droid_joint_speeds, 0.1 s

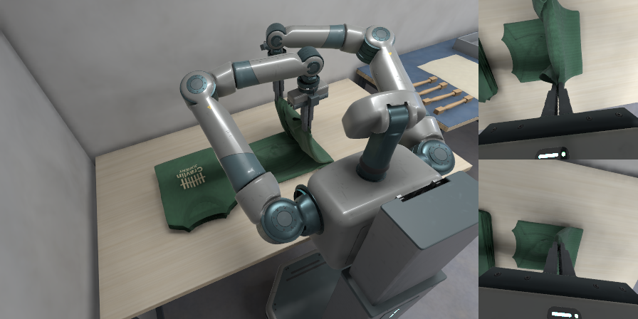R joints 116 15 -97 81 113 -98 -114, 620 -47 239, 0 -6 -100, 0 -100 6, 5. L joints 117 13 -81 114 118 -89 103, 403 -46 239, 0 -7 -100, 0 -100 7, 4. Torso joints 559. Base. Camera -253 423 897, 67 -20 -72, -37 -92 -9

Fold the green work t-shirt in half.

[-0.09, -0.30, -0.07, -0.15, -0.09, -0.04, 0.10, 1.00, -0.17, 0.33, 0.01, 0.34, -0.14, 0.16, 0.00, 1.00, 0.000, 0.000, 0.000, 0.00]
